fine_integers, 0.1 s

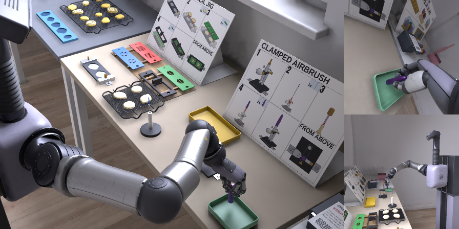R 441 -375 72, 0 0 -100, 36 -93 0, 7, tips 12 29 104, 20 49 105, 5 48 105, -8 36 46. Base. Camera -240 -892 972, 53 59 -61, 74 -68 -1
44129,-37506,7231,-30854,-5797,60,696,1249,2907,10394,2024,4879,10464,540,4847,10501,-825,3634,4648,0,0,0

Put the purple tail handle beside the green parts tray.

44117,-37367,6658,-31185,-5858,337,0,1375,3845,10084,1913,4395,10285,509,4276,10229,-822,3590,4690,3,3,3
